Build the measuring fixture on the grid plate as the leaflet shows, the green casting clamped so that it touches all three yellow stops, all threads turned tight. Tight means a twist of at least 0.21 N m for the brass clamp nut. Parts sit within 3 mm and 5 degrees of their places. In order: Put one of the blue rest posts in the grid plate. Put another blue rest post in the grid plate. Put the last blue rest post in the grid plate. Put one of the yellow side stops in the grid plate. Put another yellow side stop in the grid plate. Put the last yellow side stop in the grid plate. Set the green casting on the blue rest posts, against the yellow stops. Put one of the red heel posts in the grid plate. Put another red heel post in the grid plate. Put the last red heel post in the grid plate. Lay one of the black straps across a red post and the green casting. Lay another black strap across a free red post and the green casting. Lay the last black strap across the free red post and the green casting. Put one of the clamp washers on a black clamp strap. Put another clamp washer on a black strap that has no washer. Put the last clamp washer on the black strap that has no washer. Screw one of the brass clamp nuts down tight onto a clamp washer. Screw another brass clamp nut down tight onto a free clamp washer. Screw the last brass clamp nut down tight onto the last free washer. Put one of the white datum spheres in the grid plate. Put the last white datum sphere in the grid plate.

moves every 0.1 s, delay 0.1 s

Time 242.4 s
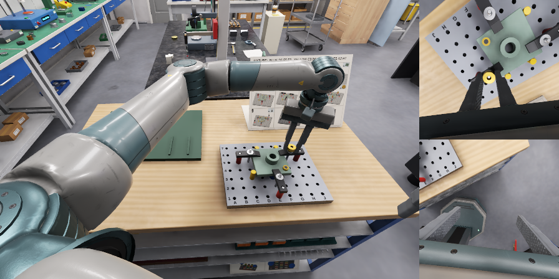C545 R608589281500600500586500449128e660535216 L570621361500600500416500555026e486560364 E531545

L498499499500573500500
L497499499500573500500
L497499499500572500500
L497499500500572500500
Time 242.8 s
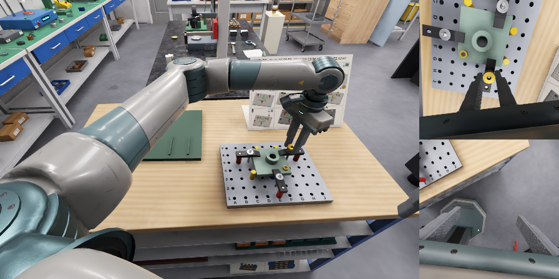C545 R608589281500600500586500449128e660535216 L570622361500600500481500598026e485559365 E531545

L497499500500572500500
L497499500500573500500
L497499500500573500500
L497499500500573500500
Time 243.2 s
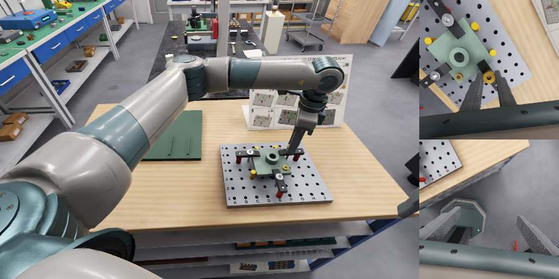C545 R608589281500600500586500449128e660535216 L570622360500600500557500582026e485558365 E531545

L497499500500573500500
L498499500500573500500
L498499501500572500500
L498499501500572500500
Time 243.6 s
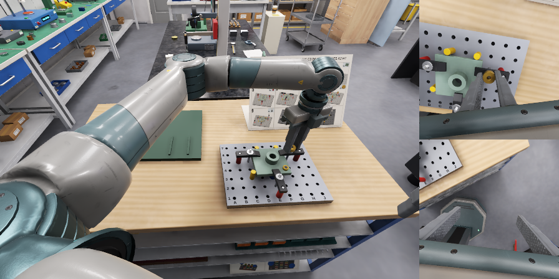C545 R608589281500600500586500449128e660535216 L570622360500600500599500516026e485557365 E531545

L498499501500572500500
L498499501500573500500
L498499501500573500500
L498499501500573500500
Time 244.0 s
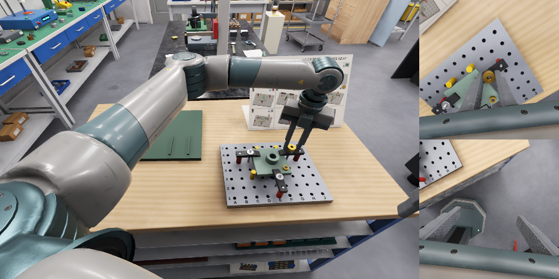C545 R608589281500600500586500449128e660535216 L570622360500600500580500441026e485556365 E531545

L498499500500569500500
L498499500500550500500
L499499500500529500500
hold
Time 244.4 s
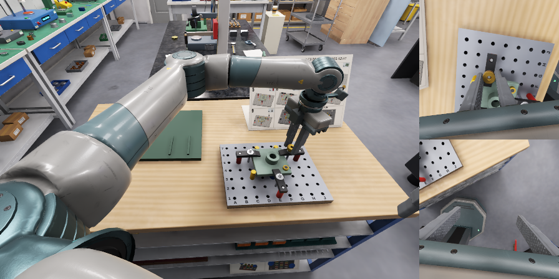C545 R608589281500600500586500449128e660535216 L570622361500600500525500403026e485556365 E531545

hold
hold
hold
L499499500500500500510
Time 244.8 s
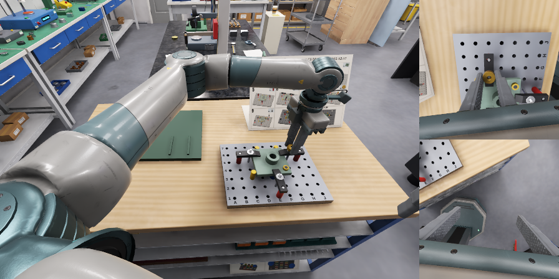C545 R608589281500600500586500449128e660535216 L570622361500600500519500402026e485556365 E531545

L499499500500500500509
hold
hold
L498499499500496500500
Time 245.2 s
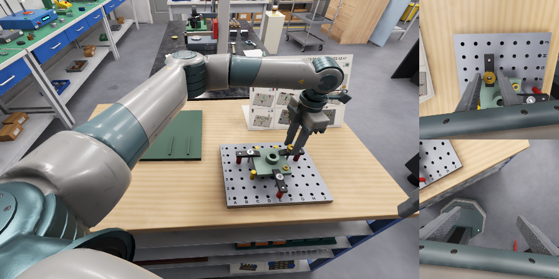C545 R608589281500600500586500449128e660535216 L570622361500600500519500402035e485556365 E531545

L498499499500477500500
L498499500500455500500
L498499500500437500500
L499499500500429500500
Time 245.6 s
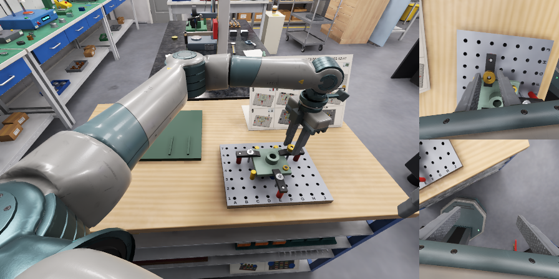C545 R608589281500600500586500449128e660535216 L570622361500600500545500411035e485556365 E531545

L499499499500426500500
L499499499500425500500
L498499499500425500500
L498499499500425500500
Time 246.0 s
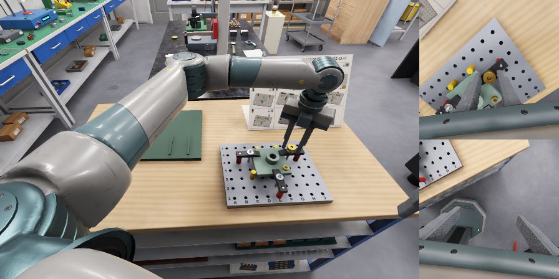C545 R608589281500600500586500449128e660535216 L570622361500600500596500471035e485557365 E531545

L498499499500425500500
L499499500500424500500
L499499500501424500500
L499499500501424500500
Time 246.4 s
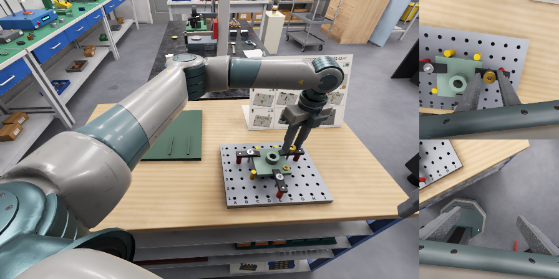C545 R608589281500600500586500449128e660535216 L570622361500600500586501551035e485558365 E531545

L499499499501425500500
L499499499500425499500
L498499499500425499500
L498499500500424499500
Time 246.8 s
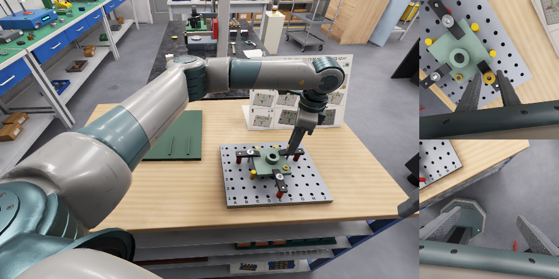C545 R608589281500600500586500449128e660535216 L570622361500600500520500598035e485559365 E531545

L498499500500424500500
L499499500500424500500
L499499499500425500500
L499500499500425500500
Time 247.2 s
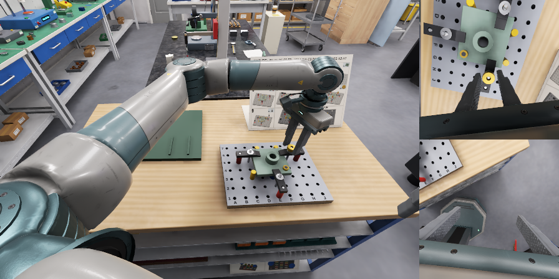C545 R608589281500600500586500449128e660535216 L570621361500600500441500581035e485560365 E531545

L498499499500425500500
L498499500500428500500
L499499500500447500500
hold
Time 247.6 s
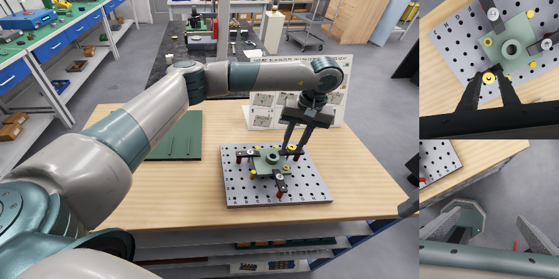C545 R608589281500600500586500449128e660535216 L570622361500600500401500513035e485562364 E531545

L499499499
hold
hold
hold
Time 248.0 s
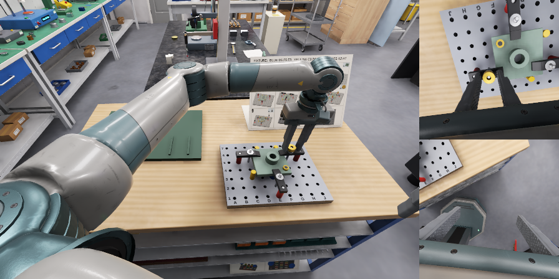C545 R608589281500600500586500449128e660535216 L570622361500600500400500496035e486562364 E531545

L498499500501500500464
hold
hold
L498499499500500500500
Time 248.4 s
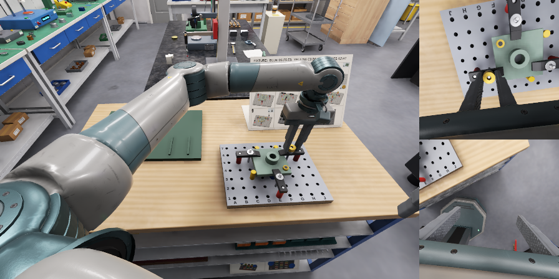C545 R608589281500600500586500449128e660535216 L570622361500600500400500496027e485562364 E531545

L498499499500503500500
L498499499500522500500
L498499499500544500500
L498499499500561500500
L498499499500569500500
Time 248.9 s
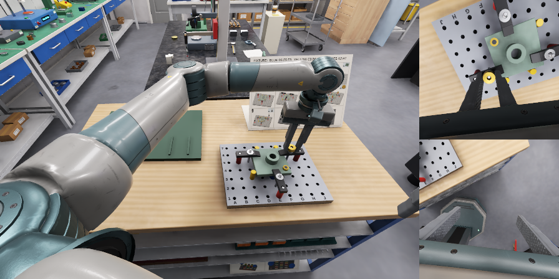C545 R608589281500600500586500449128e660535216 L570622361500600500405500531027e485561364 E531545

L498499499500572500500
L498499500500573500500
L498499500500574500500
L498499500500574500500
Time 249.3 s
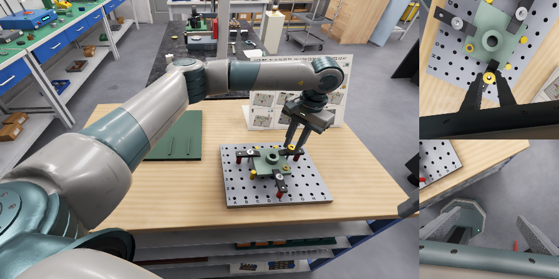C545 R608589281500600500586500449128e660535216 L570622361500600500456500590027e485560365 E531545

L498499500500574500500
L498499500500574500500
L498499500500574500500
L498499500500574500500
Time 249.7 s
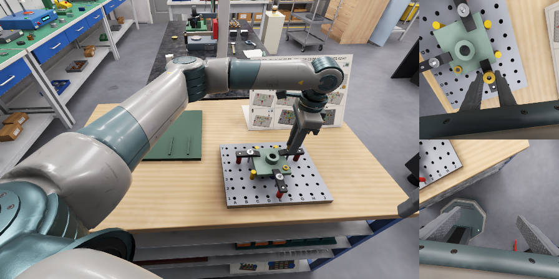C545 R608589281500600500586500449128e660535216 L570622361500600500535500594027e485559365 E531545

L498499500500573500500
L498500500500573500500
L498500500500573500500
L498500500500570500500
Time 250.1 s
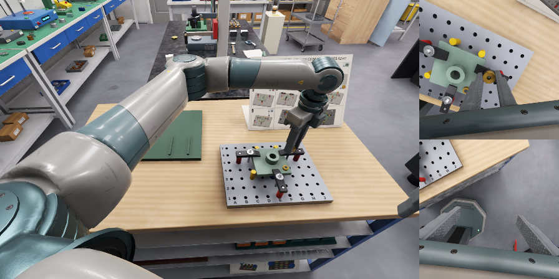C545 R608589281500600500586500449128e660535216 L570622361500600500592500540027e485558365 E531545

L498499500500551500500
L498499500500530500500
hold
hold
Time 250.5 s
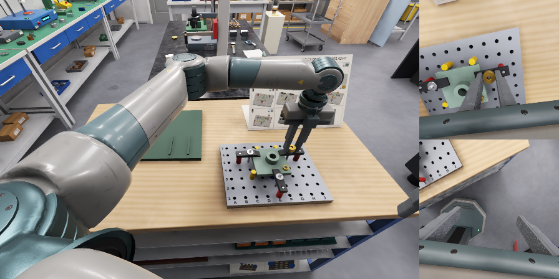C545 R608589281500600500586500449128e660535216 L570622361500600500600500498027e485557365 E531545

hold
hold
L498499500501511500500
L498499500501521500500
